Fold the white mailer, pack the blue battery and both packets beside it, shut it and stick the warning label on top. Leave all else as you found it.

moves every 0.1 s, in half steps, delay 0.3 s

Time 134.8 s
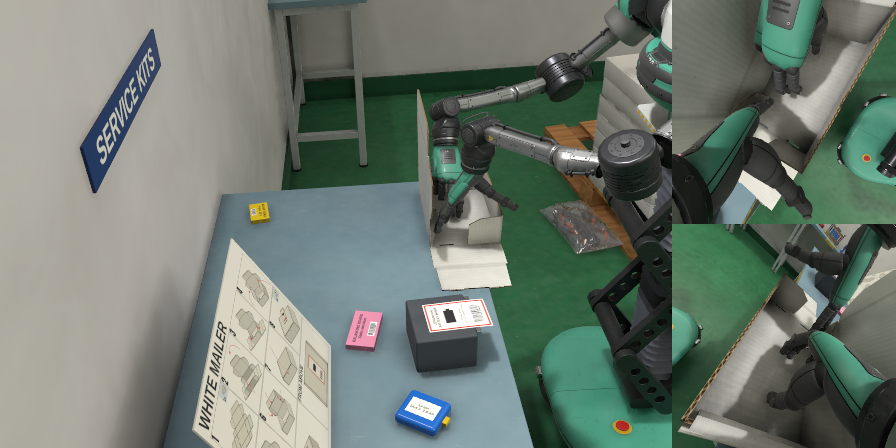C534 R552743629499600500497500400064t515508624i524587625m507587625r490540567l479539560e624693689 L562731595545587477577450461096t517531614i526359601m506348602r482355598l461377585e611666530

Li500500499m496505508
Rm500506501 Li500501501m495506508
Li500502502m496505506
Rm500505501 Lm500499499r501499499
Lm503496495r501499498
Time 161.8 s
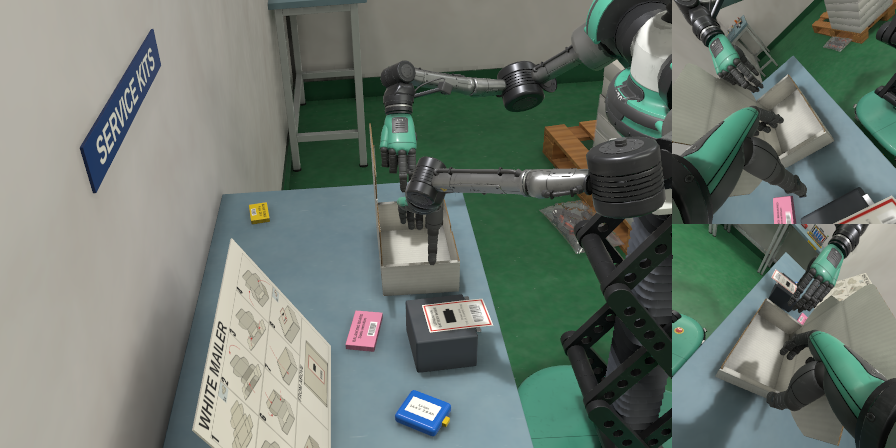C534 R523711608500600500494500400063t515508625i524586625m506586626r490541566l479539560e594685663 L528709548499600500501500400096t515512623i521394624m504394625r488394622l472397603e589638475

Rt500483499i498514499m498517500r497533552l498518543
Rt500487498m498515499r498558545l492552543
Ri499505498r499553522l492565521
Ri499503499r500536502l495544502
Rr500517497l499521493
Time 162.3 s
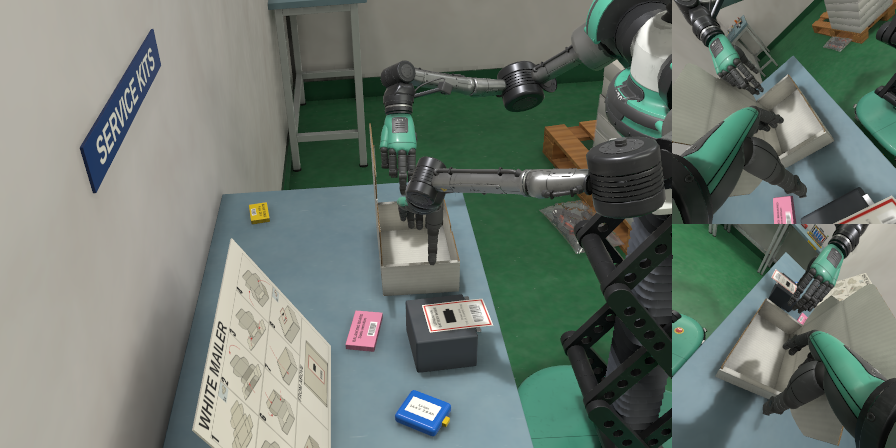C534 R523711608500600500494500400096t515490624i522603625m505603626r487569620l477555603e594685663 L528709548499600500501500400096t515513623i521394624m504394625r488393622l472395602e589638475

Ri500501500
Rl500504498
R501500501500502500500t500506502i500498501m500497501r500498500l500501500 L501500499500498500500t500498501i500502501m500502500r500502500l500501501
R514500526497516497500t500512501i500493501m500492500r500492500l501496502 L501502482500482500500t500495501i500505501m500505500r500505500l500503502
R530502558493534493500t500515501i500489501m500487500r500487500l501492504 L501504457500462500500
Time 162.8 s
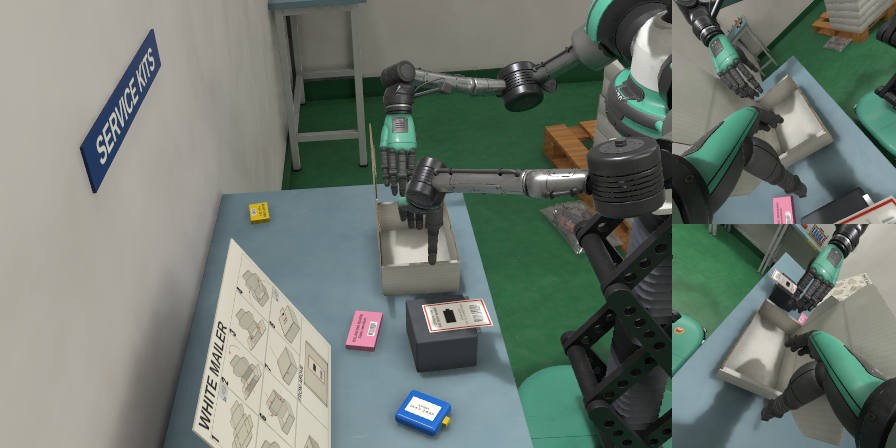C534 R523711608500600500494500400096t515488623i521606624m504606625r487606621l471604603e594685663 L528709548499600500501500400096t515513623i521394624m504394625r488393622l472395602e589638475

R538502576490546493500t500511500i500488501m500488500r500488500 L501504443500450500500t500494501i500505500m500505500r500504500l500503501e546484456
R537502581488548492500t500510500i500488500m500488500r500487500l500495503 L502504442500448500500t500493502i500503501m500501500r500503500l500503502e544482462
R520502579490548490500t500505500i500489500m500495500r500494500l500494503 L502506442500448500500t500500501i500501500m500501500r500501500l500499500e544482464
R497502574490548490500t500505500i500497500m500495500r500495500l500492503 L499506442500446500500t500499501i500503501m500501500r500501500l500501501e547490467
R473502570490546490500t500501500m500499500r500497500l500495502 L499508442500446500500t500489502i500508501m500504500e546500469
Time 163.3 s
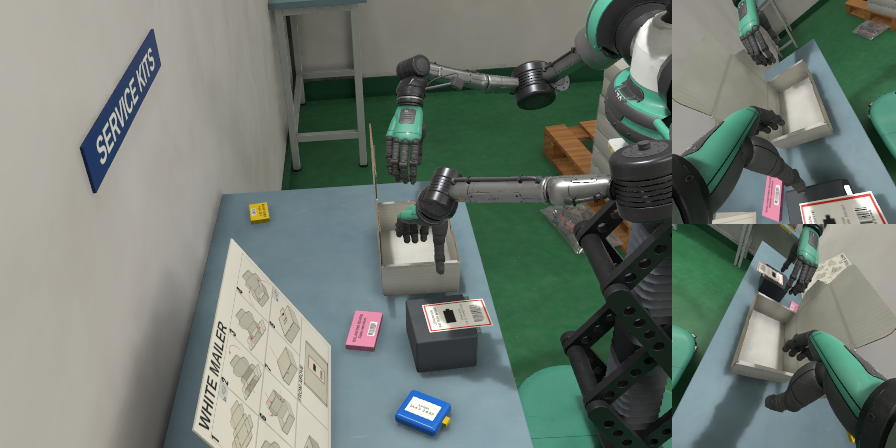C534 R530711622504600492464494407072t515504625i521591626m504591625r487591621l472596606e609690675 L528711537499600500533500406090t515506624i521401625m504400625r488399622l472400604e597635467

R459500568491546492500t500510500i500497500m500497500l500495501 L499506442500448500500t501477503i500513502m500507501e547506473
R468500546494532495500t500501500i500497500m500497500 L501508443500448500500t500504499i500497499m500501500e542510476
R485498519t500509500i500495500m500496500 L499506445500446500500t500509498i500495499m500499500e540512480
R497500503t500496500i500500499m500499500 L499508442499446499500t500514497i500491498m500497499e539520482
Ri500501500 L498508441499448499500e535514483
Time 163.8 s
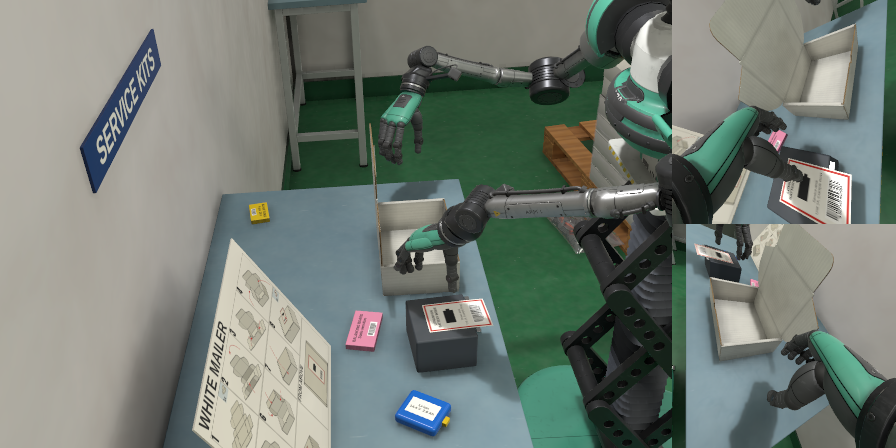C534 R524711639506598481430491429057t515513625i521585626m504586625r487585621l472587610e615690679 L528713521499600500574501433069t515491628i521410627m504405626r488400622l472401605e609635459

Ri500501500 L494510442500448500500m500499500
L488510445500446500500
L485512445500446500500
L481512447499446501500
L484514447499446499500
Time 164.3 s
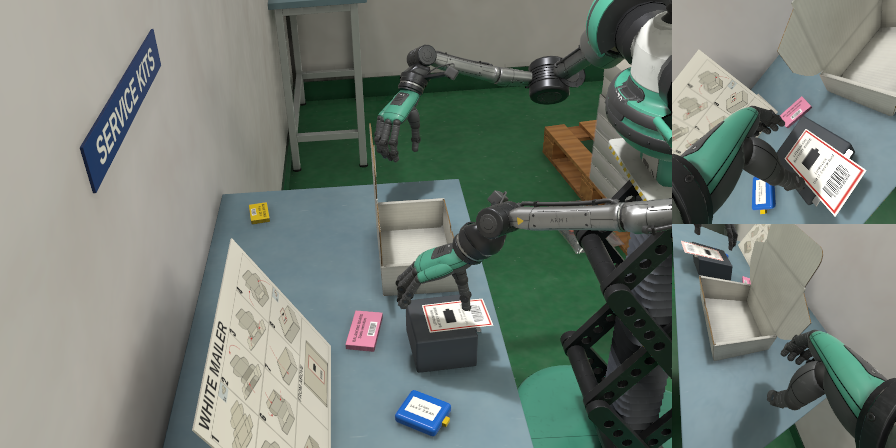C534 R524712639506598482430491429060t515510625i521584625m504585625r487585621l472586609e615690679 L526715506500600500597500475089t515505625i521401625m504401625r488400622l472401605e617639455

L483512448499448499500
L481512447500448500500
L482514445500448500500e478496509
L484514447500446500500e476496511
L481510447499446501500
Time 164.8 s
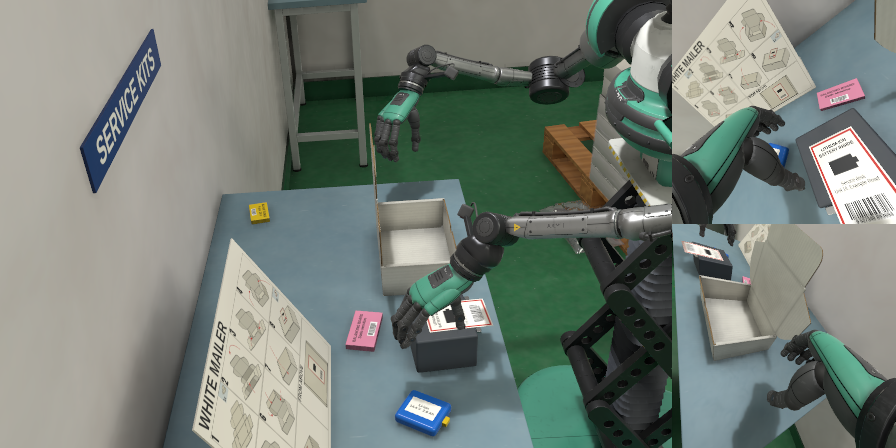C534 R524712639506598482430491429060t515509625i521584625m504585625r487585621l472586609e615690679 L522719492500600500597500524089t515505625i521401625m504401625r488400622l472401605e615640456

L483512448497448500500
L484514447499448499500
L482514445500446500500
L483514448500448500500
L487508466500466500500
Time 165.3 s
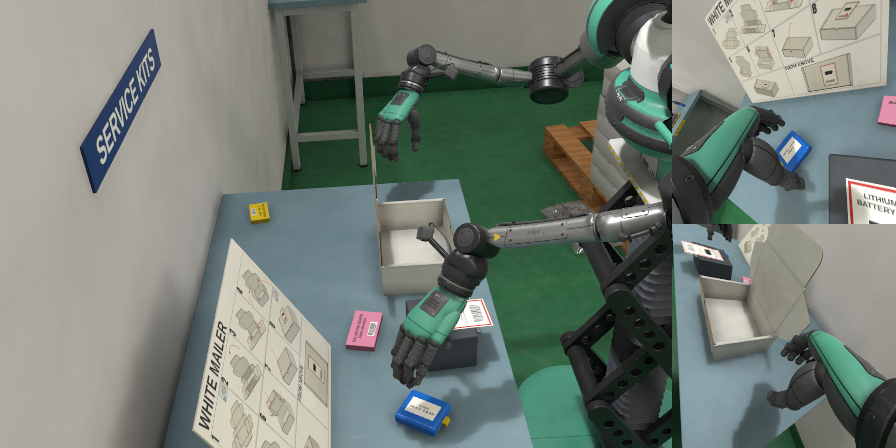C534 R524712639506598482430491429060t515509625i521584625m504585625r487585621l472586609e615690679 L517722477500600500574500567089t515505625i521401625m504401625r488400622l472401605e607641460

hold
hold
hold
hold
L506530500500498500500
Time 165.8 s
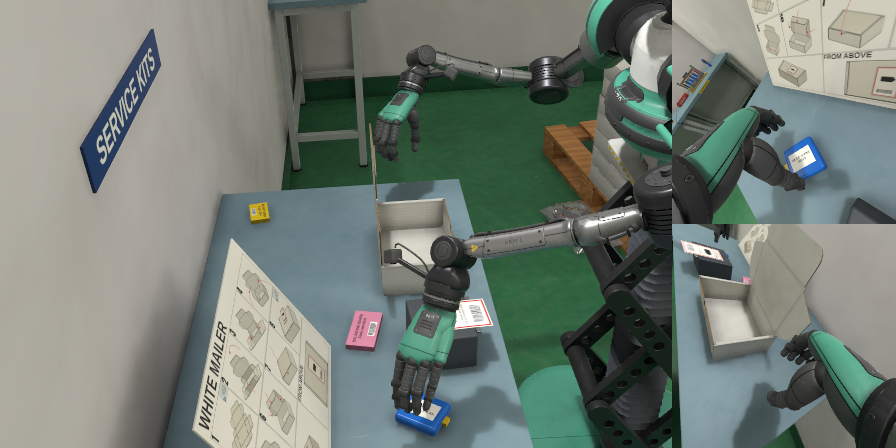C534 R524712639506598482430491429060t515509625i521584625m504585625r487585621l472586609e615690679 L514724470500600501554499584089t515505625i521401625m504401625r488400622l472401605e602642463

L511558500e490516507
L513566501e488516510
L508556500e488516510
L506546500
L503538500
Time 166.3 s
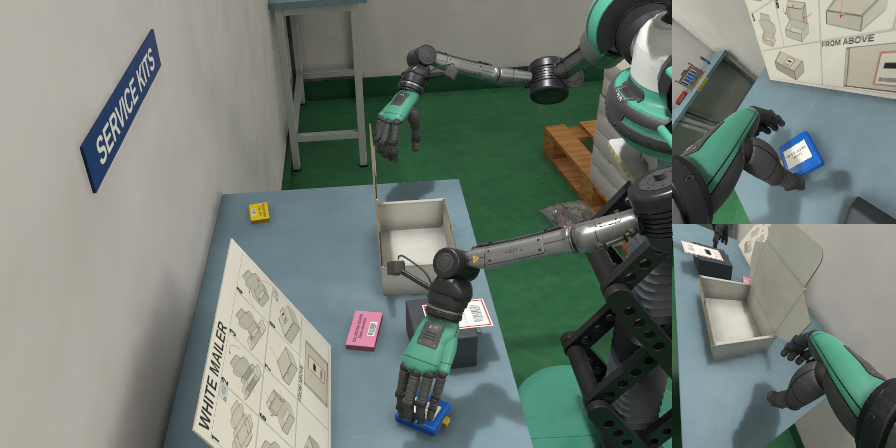C534 R524712639506598482430491429060t515509625i521584625m504585625r487585621l472586609e615690679 L516732470500600501554499584089t515505625i521401625m504401625r488400622l472401605e601644464

L500520500
hold
hold
hold
hold
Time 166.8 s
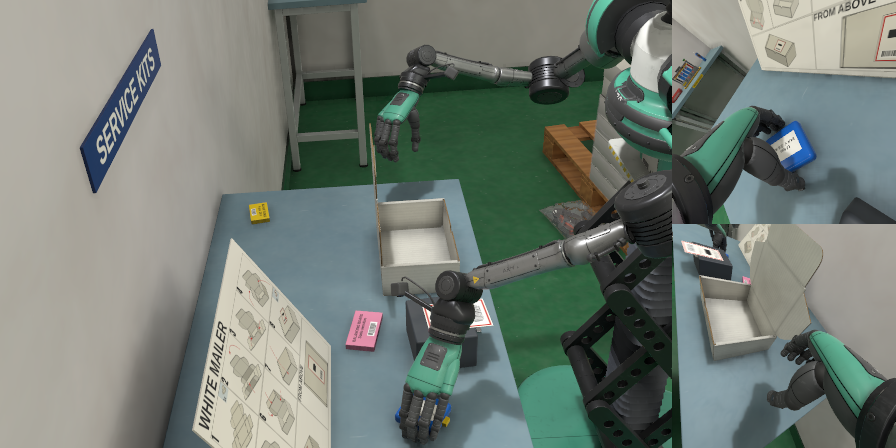C534 R524712639506598482430491429060t515509625i521584625m504585625r487585621l472586609e615690679 L517742470500600501554499584089t515505625i521401625m504401625r488400622l472401605e599648466

Lt500498500i500504500m500503500r500502500l500502501
Lt500495500i500506500m500505500r500504500l500504502
Li500506500m500505500r500505500
Lt500496500i500506500m500505500r500505500l501504502
Lt500496500i500506500m500505500r500505500l501504502
Lt500496500i500506500m500505500r500505500l501504502
Lt500496500i500506500m500505500r500505500l500504501
Lt500496500i500501500m500505500r500505500l500505501
Lt500501500m500505500r500505500l500506500
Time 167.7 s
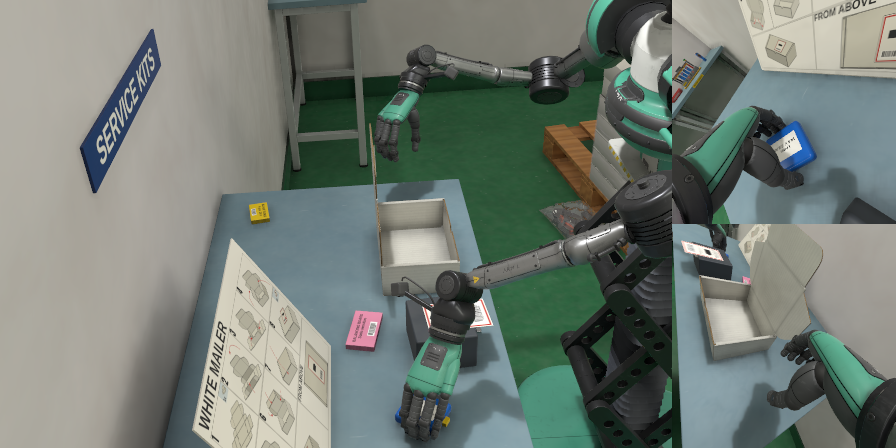C534 R524712639506598482430491429060t515509625i521584625m504585625r487585621l472586609e615690679 L517742470500600501554499584075t515499625i521411625m504408625r488407622l472406608e599648466

Lm500505500r500505500l500506500
Lt500495500i500504500m500501500r500506500
Lt500485500i500508500m500501499
Lt500477499i500511500m500502499r500502500
Lt500478499i500510500m500504499r500502500
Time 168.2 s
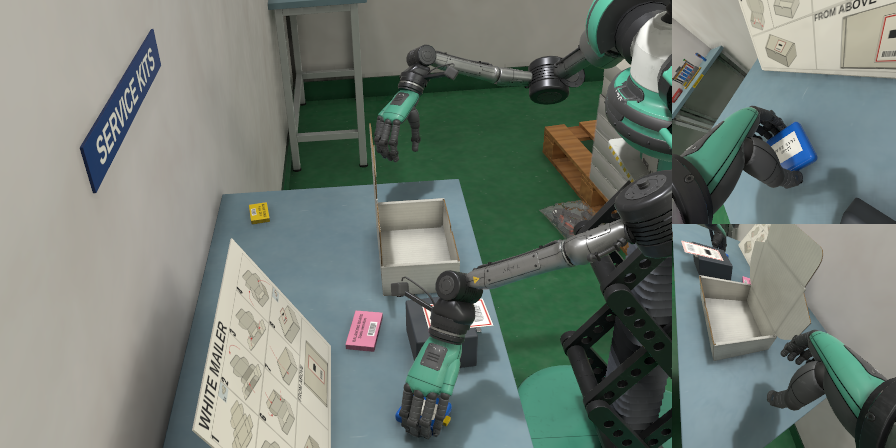C534 R524712639506598482430491429060t515509625i521584625m504585625r487585621l472586609e615690679 L517742470500600501554500584069t515498625i521413625m504415626r488414622l473416609e599648466

Lt500478499i500512500m500506500l500501500
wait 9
L500496500
L500486500
L500470500
L500450500
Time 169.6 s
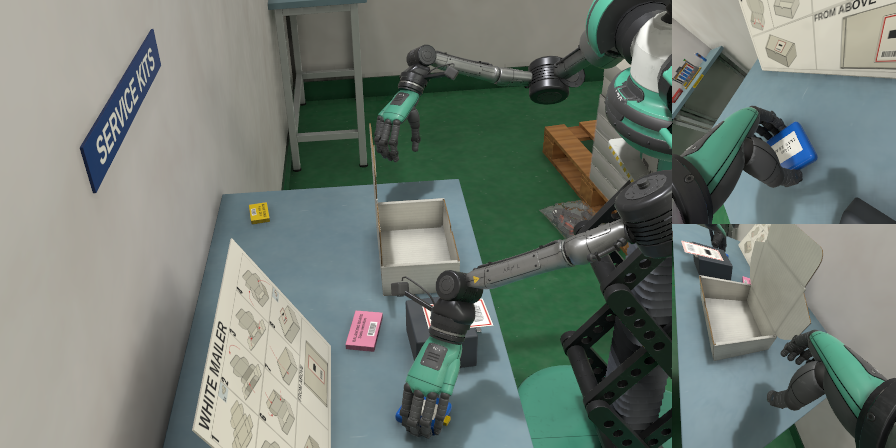C534 R524712639506598482430491429060t515509625i521584625m504585625r487585621l472586609e615690679 L517742470500600500554500584065t516495625i521415626m504415626r488415622l473418609e599648466

L499434501
L500426500
L501430501e518472487
L500456500
L500484500
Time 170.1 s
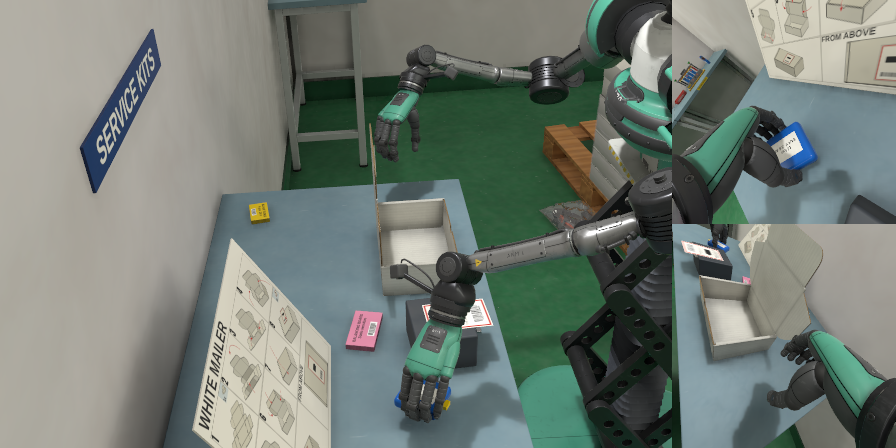C534 R524712639506598482430491429060t515509625i521584625m504585625r487585621l472586609e615690679 L517728470500600501554500584065t516495625i521415626m504415626r488415622l473418609e603644463

hold
L500498500
L502496507500502500500
L510486548500510500500
L519474588500520500500
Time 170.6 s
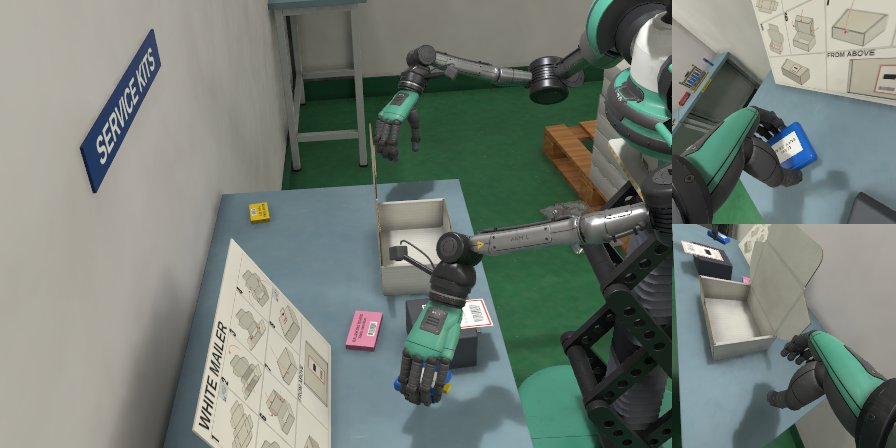C534 R524712639506598482430491429060t515509625i521584625m504585625r487585621l472586609e615690679 L517723470500600501554500584065t516495625i521415626m504415626r488415622l473418609e604641462

L522468611500526500500t499478498i499512499
L525470614500526500500e488486508
L524472612500526500500e479482514
L522474611500526500500
L518480613501526499500
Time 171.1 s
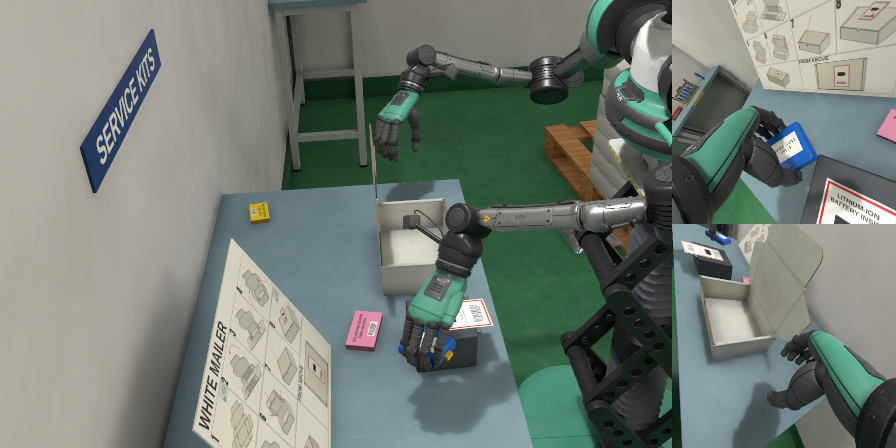C534 R524712639506598482430491429060t515509625i521584625m504585625r487585621l472586609e615690679 L521717492500600500568500574065t515495625i521415626m504415626r488415622l473418609e603639462

L513488613501526499500
L507496616501526499500
L503504617500526500500e445500553
L499506619500526500500e444500560
L499506616501526501500e448502561
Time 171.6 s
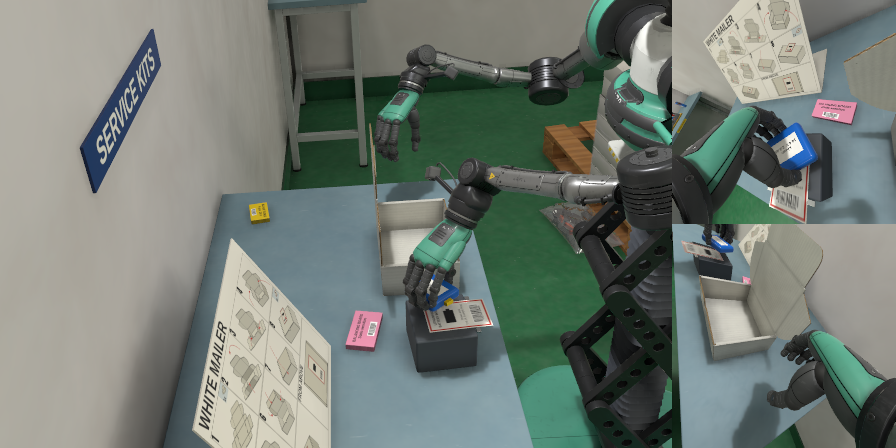C534 R524711639506598482430491429060t515509625i521584625m504585625r487585621l472586609e615691680 L526713522500600500583500556065t514495624i520415626m504415626r488415622l473418609e594638469

L501508616503526500500e453508563
L500504617503526500500e454506570
L500502617500526500500e457504575
L501506616500526500500e463508575
L501506616501526501500e468510579
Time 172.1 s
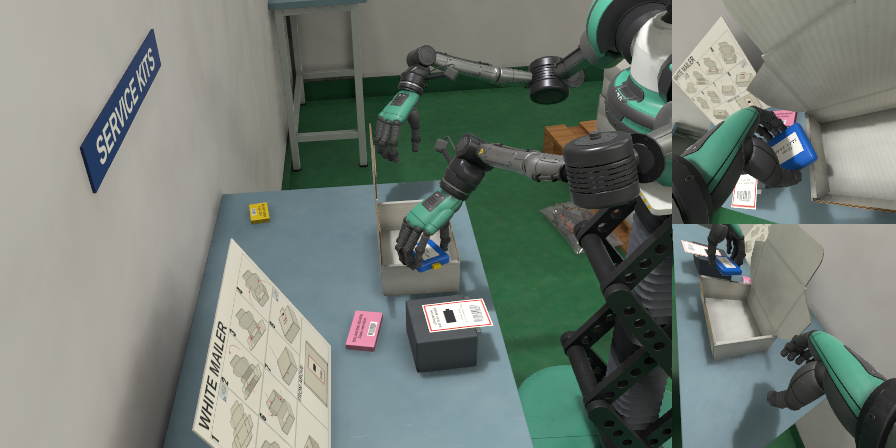C534 R524712639506598482430491429060t515509625i521584625m504585625r487585621l472586609e615690679 L525715550500600500593500536065t514495624i520415626m504415626r488415622l473418609e583639483

L501506616501526501500e473512579
L500506612501526501500e479514579
L501510605500524500500e484516578
L502524581500518500500e491520563
L501538555501512501500e496526548
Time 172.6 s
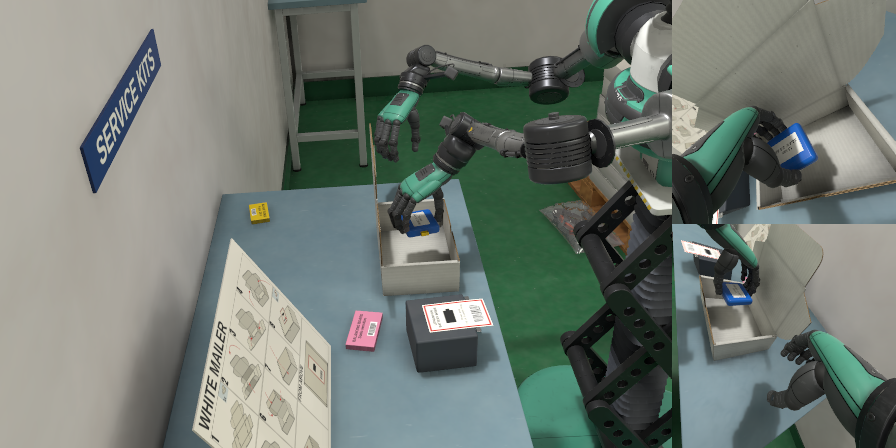C534 R524712639506598482430491429060t515509625i521584625m504585625r487585621l472586609e615690679 L525718584500600500599500510065t514495624i520415626m504415626r488415622l473418609e572642508

L501556525501506501500t501479499e501532528
L500564506e503534517
L500564497e505534510
L500556497e505532510
L501544499e505526510
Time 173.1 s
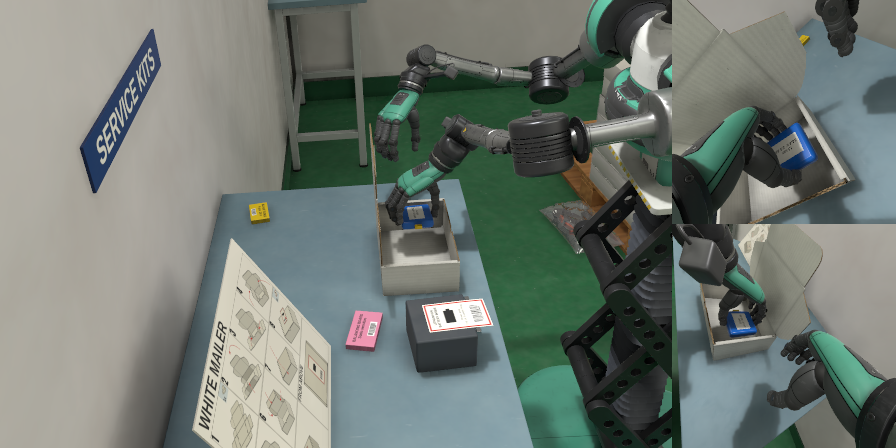C534 R524711639506598482430491429060t515509625i521584625m504585625r487585621l472586609e615690679 L525730598500600500600500500065t515495625i520415626m504415626r488415622l473418609e571649521

L501534499e505518507
L501518499
hold
L501506499
hold
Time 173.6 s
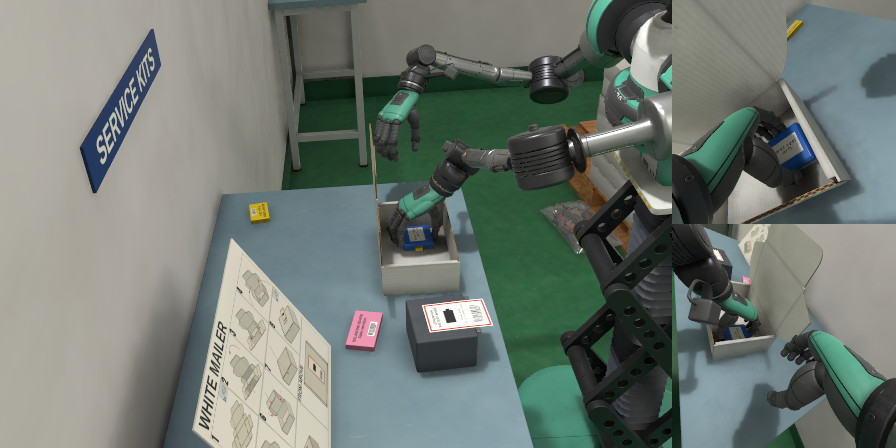C534 R524711639506598482430491429060t515509625i521584625m504585625r487585621l472586609e615690679 L525740597500600500600500500065t515495625i520415625m504415626r488415622l473418609e572655523

Lt501483499i500509499m500504499
L501502499t500494500i500503500m500501500r500501500
L501500499t500501500i500499500m500499500r500499500l500499500
Lt500501500i500499500m500499500r500498500l500498500
L501496499t500502500i500498500m500498500r500498500l500497500
L501480499t500502500i500498500m500497500r500497500l500497500
L500460500t500505500i500494500m500494500r500494500l500494500
L499442499t500503500m500494500r500493500l501493499
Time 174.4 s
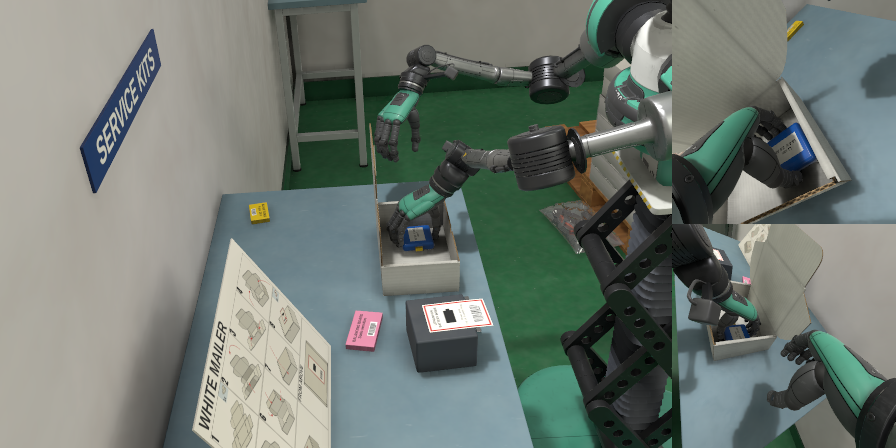C534 R524712639506598482430491429060t515509625i521584625m504585625r487585621l472586609e615690679 L525740597500600500600500500069t515497624i520413625m504414625r488414622l473417609e572655523

L500428500t500501500l501494499e494458483
L500420500t500499500l500495498e495452482
L500424500e497458486
L499450501
L500482500
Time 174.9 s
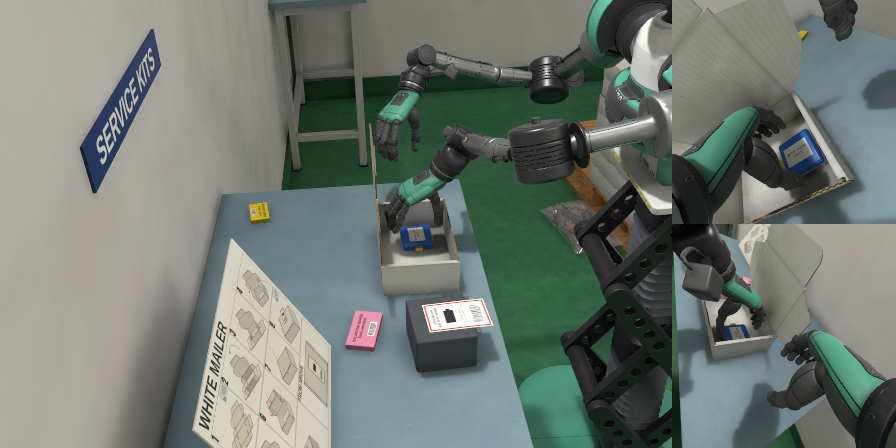C534 R524712639506598482430491429060t515509625i521584625m504585625r487585621l472586609e615690679 L525729597500600500600500500079t515501624i521407625m504407625r487407622l473408608e571649520

Ll500501500
Ll500500501
hold
Ll500499500
L501496476500502500500t501497500i500502500r500502500l500501501
L500486432500504500500t501492501i500505501m500502500
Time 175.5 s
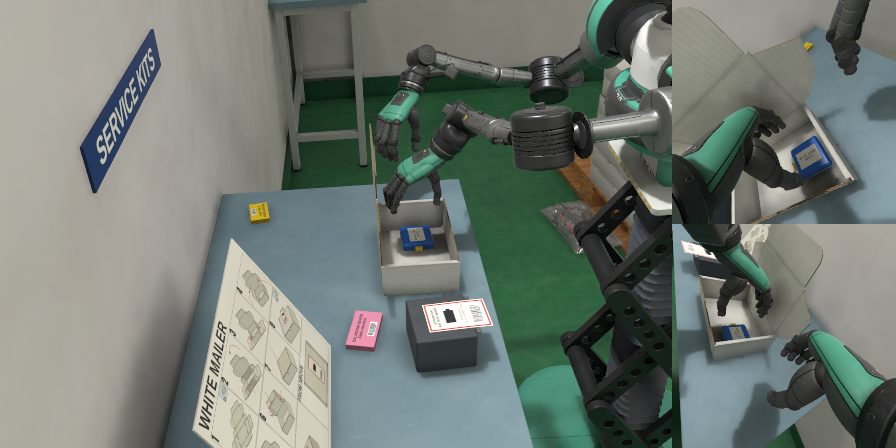C534 R524712639506598482430491429060t515509625i521584625m504585625r487585621l472586609e615690679 L525718597500600500600500500078t515500624i521407625m504407625r487406622l472406607e570643518

L499480398500506500500t500497500i500502500m500501500e519474400
L501478387500508500500t500501500i501499500m500502500e529470393
L503478388501508499500e539474394
L500480391501506499500e545480402
L499476392500506500500
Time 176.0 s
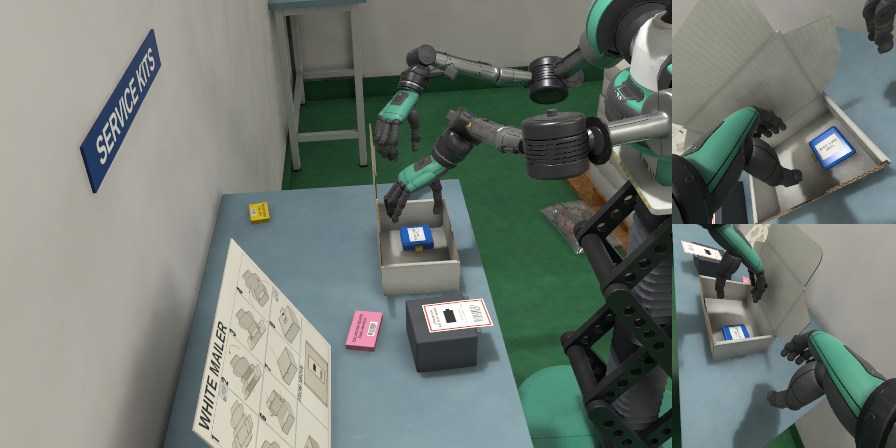C534 R524711640506598482430491429060t515509625i521584625m504585625r487585621l472586609e615690679 L525715582500600500600500497071t515495625i520410626m504408625r488408622l472407608e572641506

L500480391499508499500
L500478391499508499500
L497480391499506499500e567488428
L492486400500506500500e562492443
L483494413500506500500e551498457
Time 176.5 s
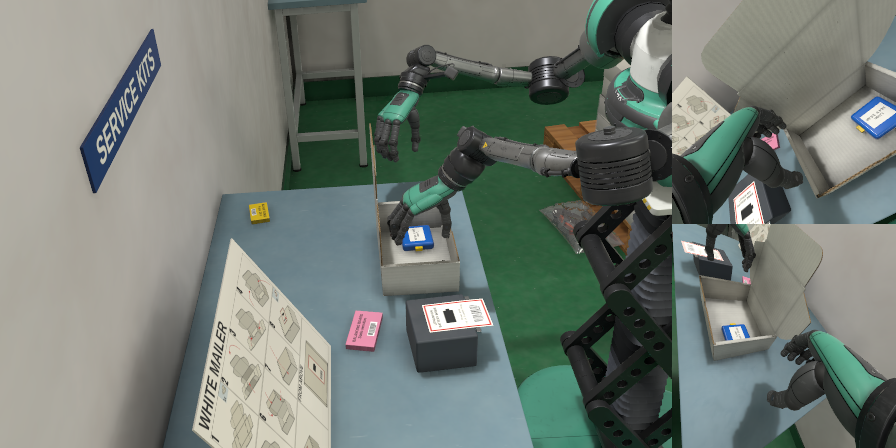C534 R524712640506598482430491429060t515509625i521584625m504585625r487585621l472586609e615690679 L525709553500600500599500490075t515498625i521408625m504409625r488408622l472407608e585635479

L466508430500506500500e525502479
L446526452500506500500
L428544474499508499500
L413550490500508500500
L409558498500506500500
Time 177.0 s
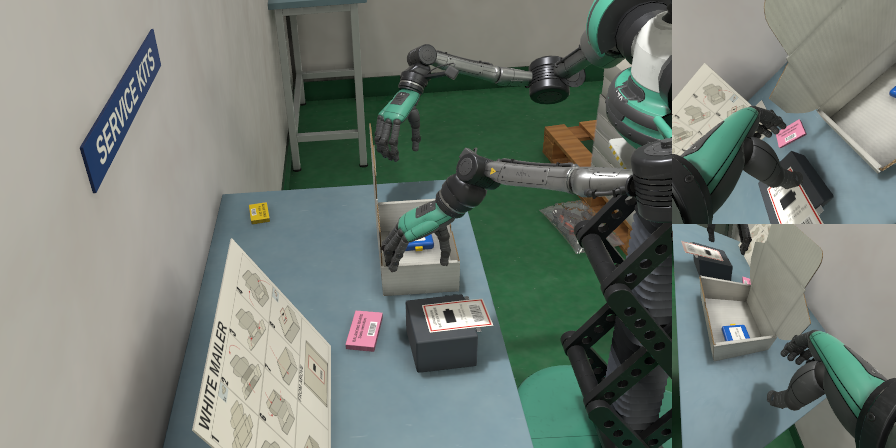C534 R524712639506598482430491429060t515509625i521584625m504585625r487585621l472586609e615691679 L519710529500600501599500484075t515498625i521408625m504409625r488408622l472407608e599635466

L408560502499506501500
L428548504500504503500e453526557
L465524503500502503500
L492504500
hold
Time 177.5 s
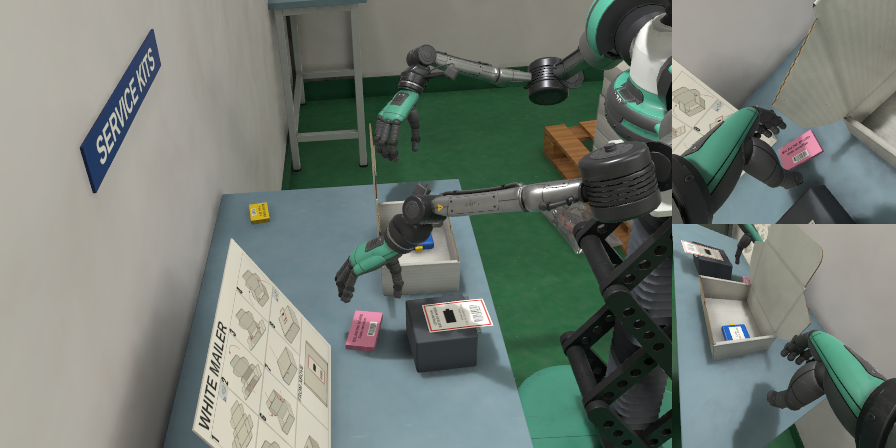C534 R524712639506598482430491429060t515509625i521584625m504585625r487585621l472586609e615691680 L497723527501600500597499478075t515498625i521408625m504409625r488408622l472407608e587640476

hold
L497530494
L494558489
L497568489
L497556492
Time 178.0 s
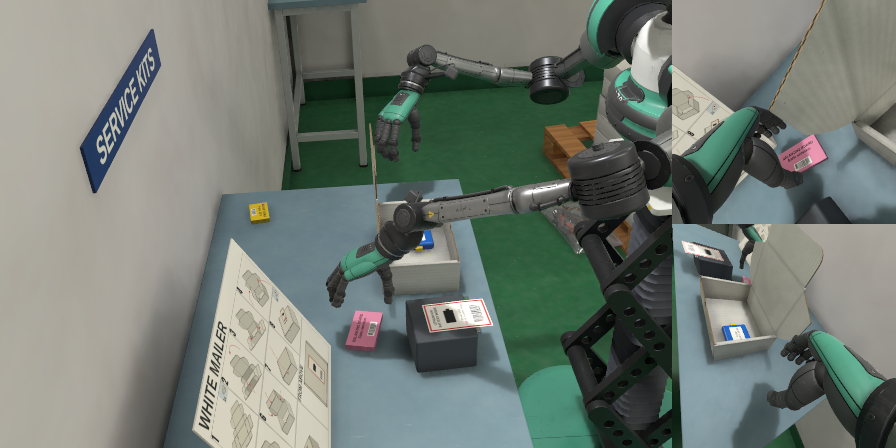C534 R524711639506598482430491429060t515509625i521584625m504585625r487585621l472586609e615690679 L495726527500600500597500477075t515498625i521408625m504409625r488408622l472407608e584643481

L500546497
L501536499
L500520500
hold
L500502500
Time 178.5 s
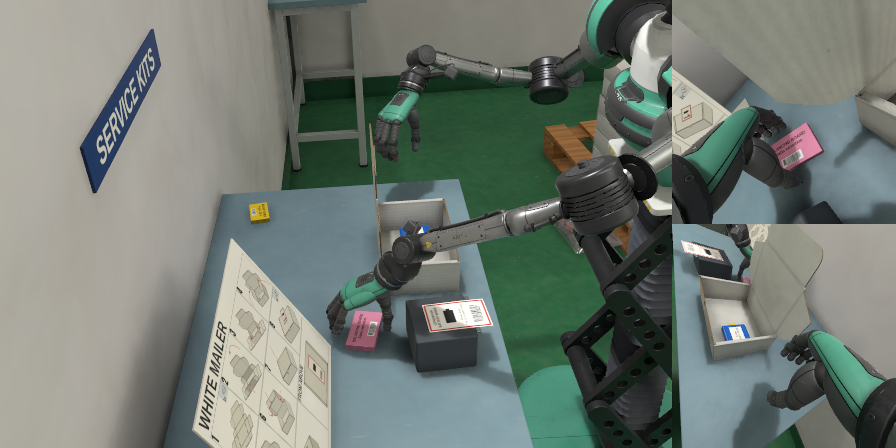C534 R524712639506598482430491429060t515509625i521584625m504585625r487585621l472586609e615690679 L494741525500600500597500477075t515498625i521408625m504409625r488408622l472407608e583651484

Lm500499500
Lt500498500i500503500m500503500r500502500l500503501
Lt500496500i500505500m500505500r500504500l500505501
Lt500496500r500504500l500504501
Lt500496500i500505500m500505500r500504500l500506500
Lt500496500i500505500m500505500r500504500l500506500
Lt500496500i500505500m500505500r500505500l500505500
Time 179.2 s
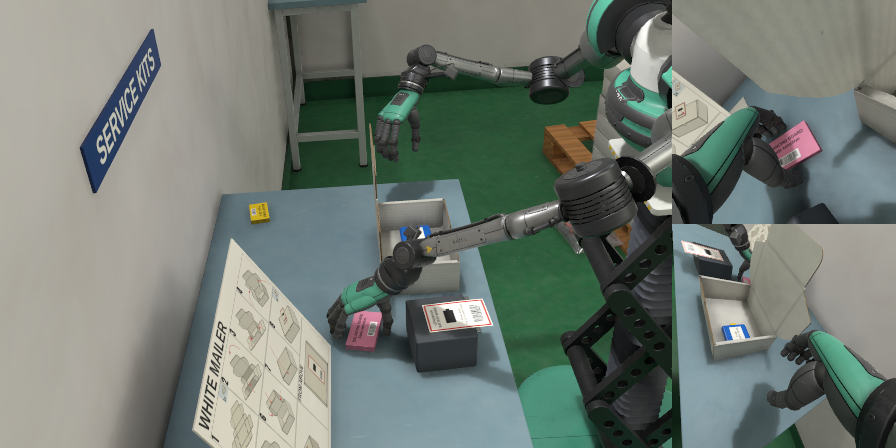C534 R524712639506598482430491429060t515509625i521584625m504585625r487585621l472586609e615690679 L494742525499600500597501477069t515496625i521412625m504412625r488411622l473411609e582652485

Lt500496500i500505500m500505500r500505500l500506500
Lt500496500i500505500m500505500r500505500l500506500
Lt500496500i500505500m500505500r500505500l500506500
L500500500t500496500i500505500m500505500r500505500l500506500
Lt500501500i500505500m500500501r500505500l500505500
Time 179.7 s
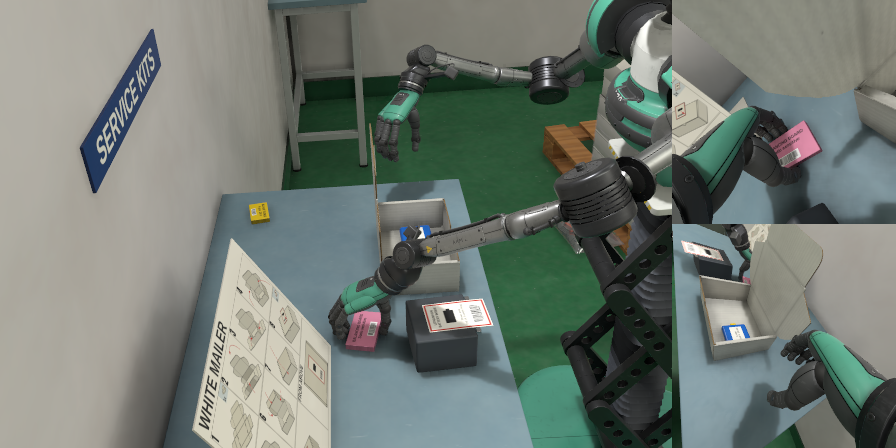C534 R524712639506598482430491429060t515509625i521584625m504585625r487585621l472586609e615690679 L494742525499600500597501477057t515490625i521418625m504418625r488417622l473420609e582652485

Li500505500m500499500r500505500l500505500
Lt500497500i500501500m500501500r500501500l500498500
Lt500490500i500501500m500502500r500501500
Lt500485499i500503500m500503500
Li499504499
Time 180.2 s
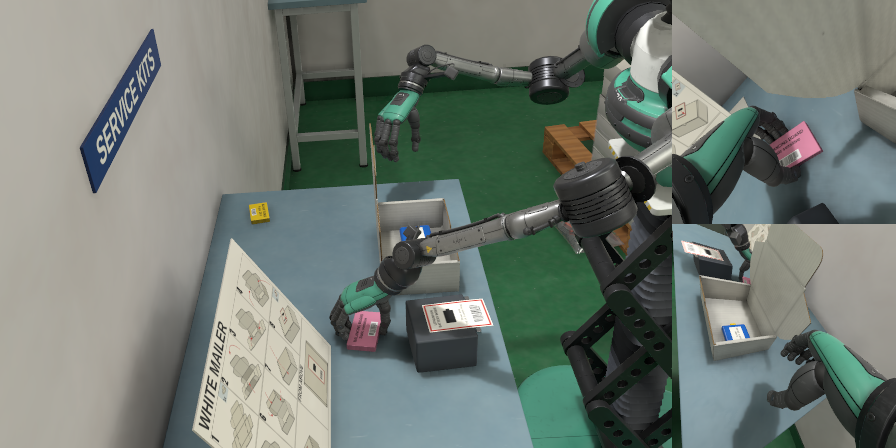C534 R524712639506598482430491429060t515509625i521584625m504585625r487585621l472586609e615690679 L494742525500600500597500477054t515491625i521422626m504421625r488423622l472428609e582652485

Lt500487498i499507499m500504499r500502499l500501500
Lm500505499r500503499l500502500
hold
Li500507499r500502500
hold
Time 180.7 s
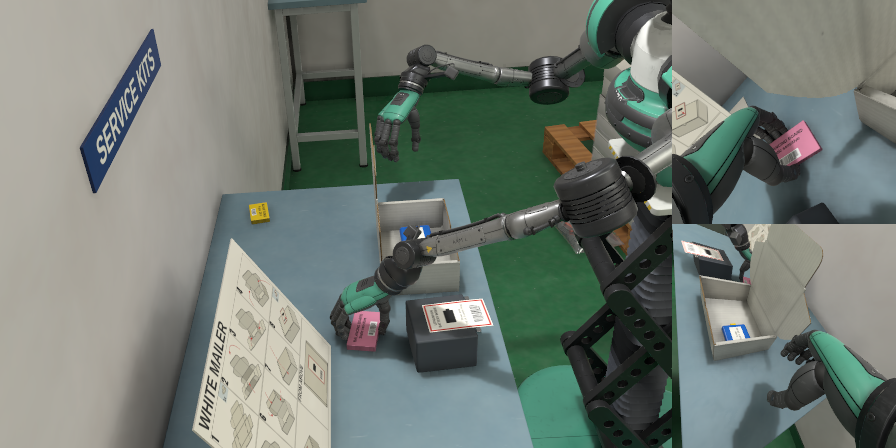C534 R524712639506598482430491429060t515509625i521584625m504585625r487585621l472586609e615690679 L494742525500600500597500477050t516487625i521422625m504422625r487423622l472425609e582652485

hold
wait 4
L501498499
L501486499t499487499e499486499
L500472500
L499450501
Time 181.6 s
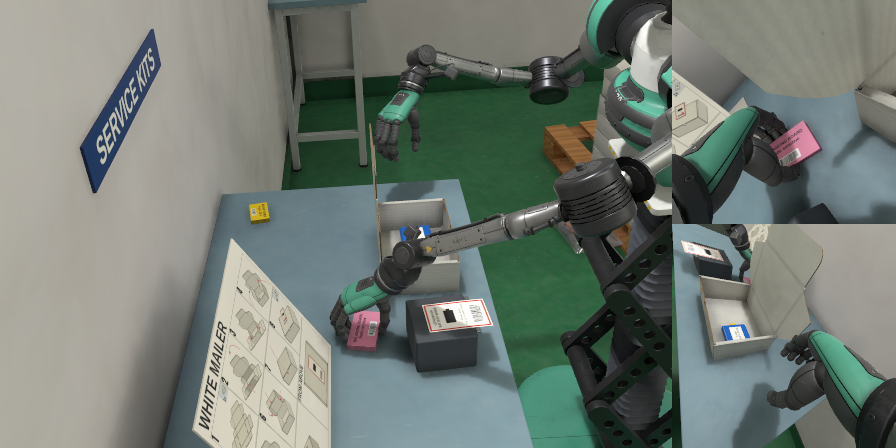C534 R524712639506598482430491429060t515509625i521584625m504585625r487585621l472586609e615690679 L494742525500600500597500477050t516487624i521422625m504423625r487423622l472426609e582651485

L501436501
L500426500
L500432500
L500456500
L500484500
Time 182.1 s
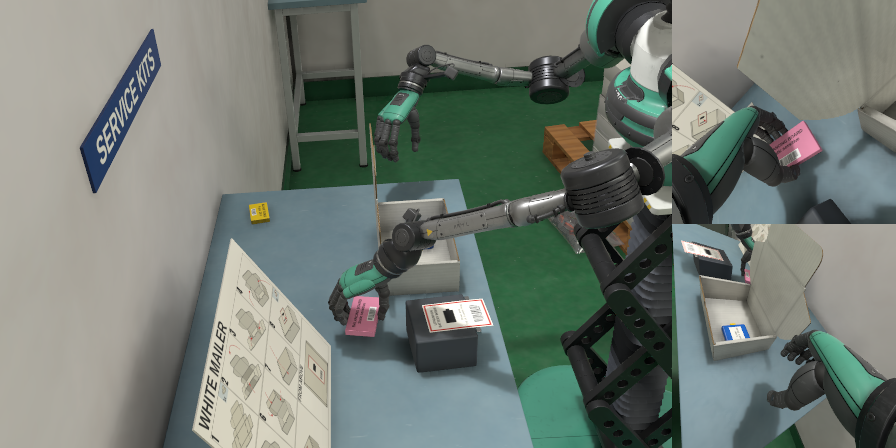C534 R524712639506598482430491429060t515509625i521584625m504585625r487585621l472586609e615690679 L494730525499600500597501477050t515488624i521422625m504423625r487423622l472426609e584646482

hold
hold
L543486486500496500500e526482467
L588472473500492500500e561468431
L609464465500490500500e578472422
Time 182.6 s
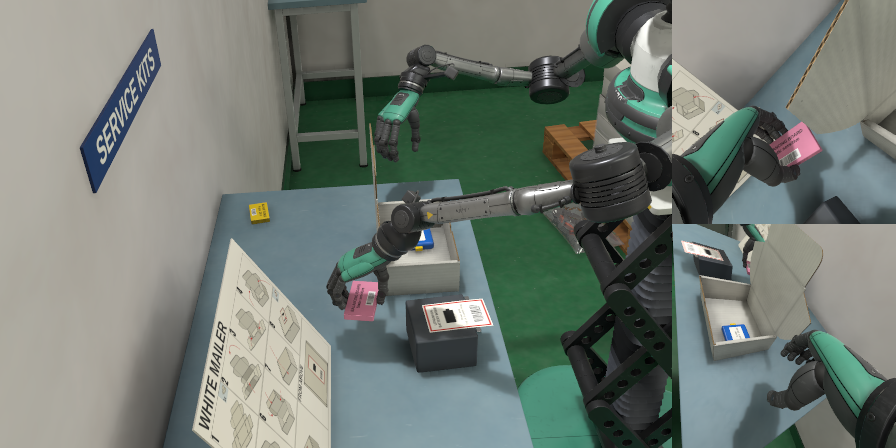C534 R524712639506598482430491429060t515509625i521584625m504585625r487585621l472586609e615690679 L494723525500600500597500477050t515488624i521422625m504423625r487423622l472426609e585642479

L608464469501492499500
L596472485501492499500
L577478508500492497500
L548490548500492497500
L523500584499492499500
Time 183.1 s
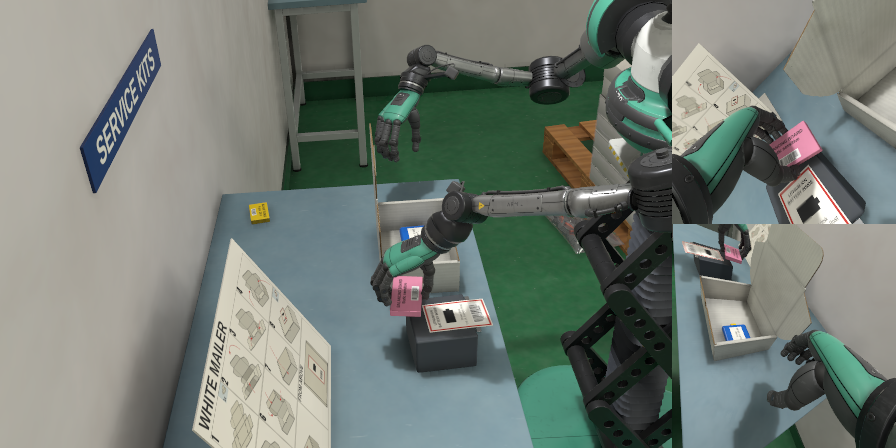C534 R524711639506598482430491429060t515509625i521584625m504585625r487585621l472586609e615690679 L519715518499600501599501485050t515488624i521422625m504423625r487423622l472426609e604637462

L508508606499492499500e430500552
Re500500500 L501510613500492500500e422500564
L499508616500492500500e422502572
L503516615500492500500e428512578
L500510612500492500500e435514584
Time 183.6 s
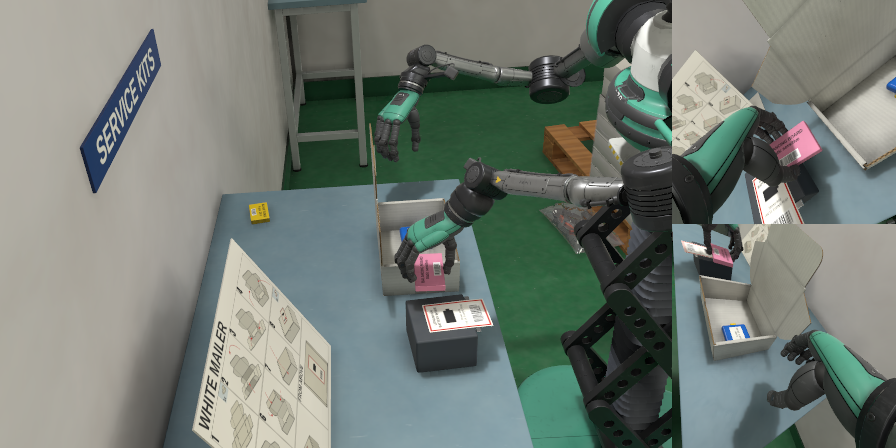C534 R524711639506598482430491429060t515509625i521584625m504585625r487585621l472586609e615689679 L525715540500600500600500492050t515488624i521422625m504423625r487423622l472426609e594637470

L501514602500492500500e445518586
L503532576500494500500e461524568
L500544550e476528549
L501558523e487534532
L500564506e494534521
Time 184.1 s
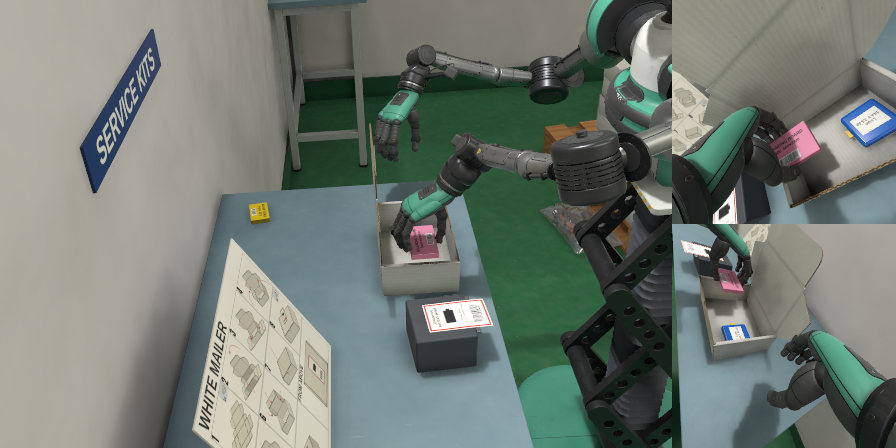C534 R524711640506598482430491429060t515509625i521584625m504585625r487585621l472586609e615690679 L525720567500600500600500500050t515488624i521422625m504423625r487423622l472426609e578642491

L501562499t498487499
L501554499
L500546500
L500534500
L500518500
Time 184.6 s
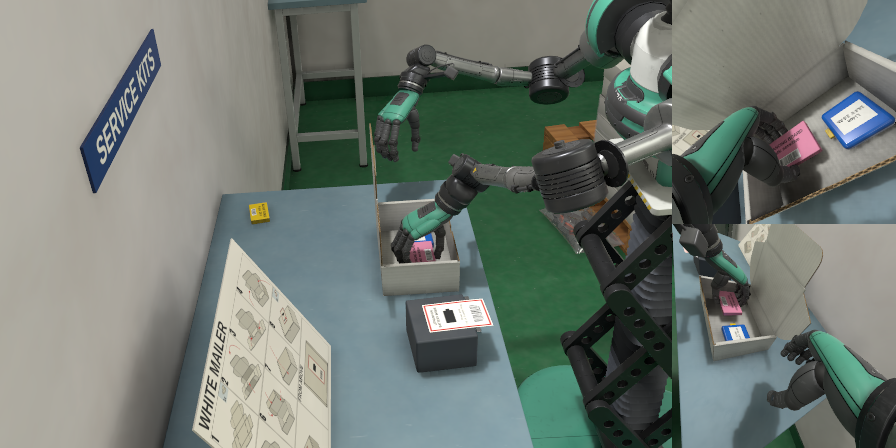C534 R524711639506598482430491429060t515509625i521584625m504585625r487585621l472586609e615690679 L525736570500600500600500500050t514488625i521423625m504423625r487423622l472426609e576650497

L501506499
Lt501487499i501506500
hold
L500500500t501490499i500504500m500503500
Lt500497500i500501500m500501500r500501500
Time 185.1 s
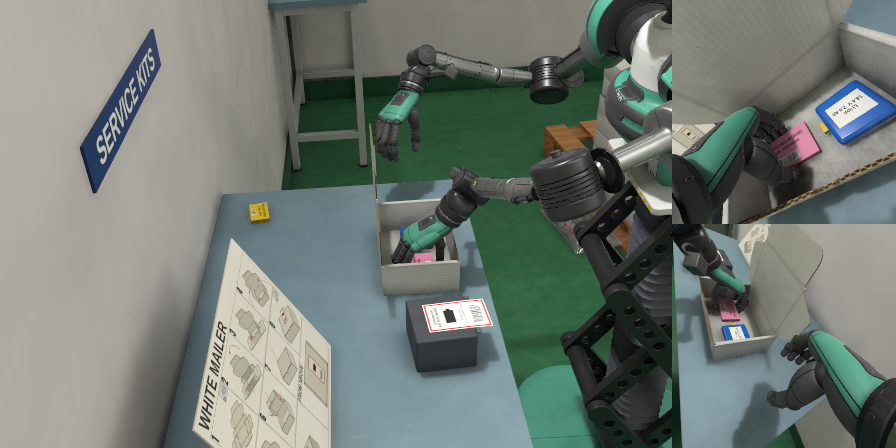C534 R524712639506598482430491429060t515509625i521584625m504585625r487585621l472586609e615690679 L525741570500600500600500500050t514488625i521423625m504423625r487423622l472426609e576653498

Lt499500500i499499500m500499500r500499500l500499500
L500500500t499501500i500498500r500498500l500498500
Lt499501500i500498500m500498500r500497500l500497500
Lt500502500i500497500m500497500r500497500l500497500
Lt500504500i500494500m500494500r500494500l500494500
Lt501502500i500493500m500493500l500491500
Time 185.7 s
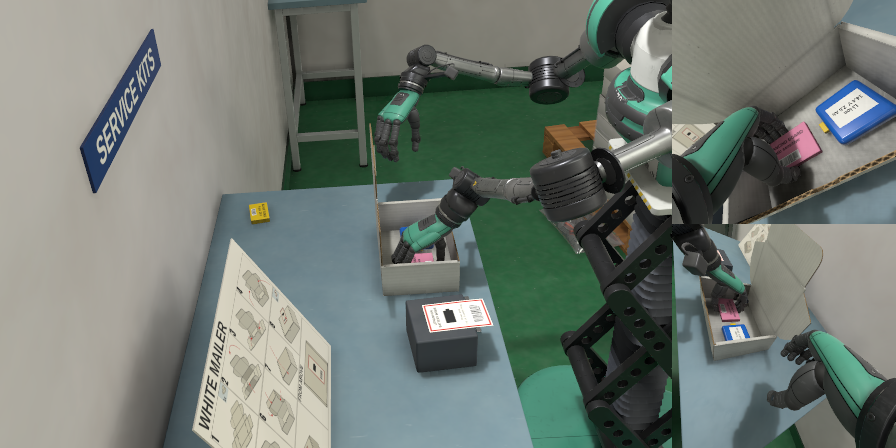C534 R524712639506598482430491429060t515509625i521584625m504585625r487585621l472586609e615690679 L525741570500600500600500500053t514490625i521422626m503422625r487422622l472426609e576653498

Lt501500500m501494500l501493500
Lm501496500l501497500
Li500501500l500497500
hold
L500496500t500499500
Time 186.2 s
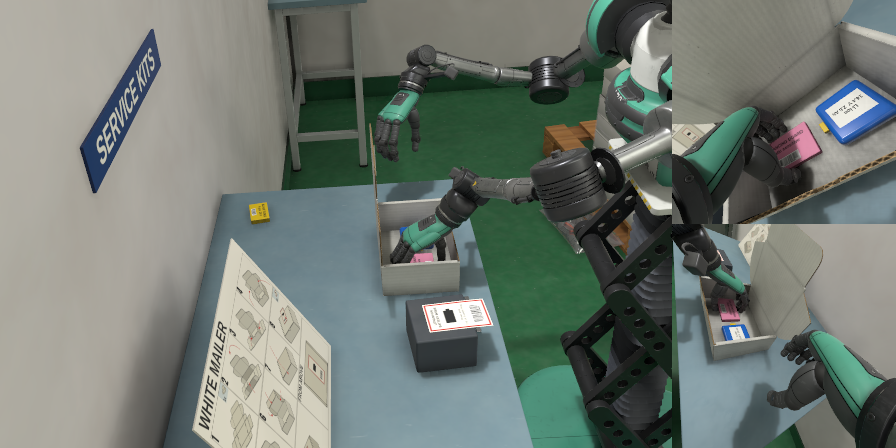C534 R524712639506598482430491429060t515509625i521584625m504585625r487585621l472586609e615690679 L525741570500600500600500500063t514493625i521415626m504415625r487415622l472416609e576653498

L500480500m499500500
L500460500m500502500e498474493
L500440500e498464490
L500426500m500502500e501460484
L501418501e504460481
L500420500e504460484
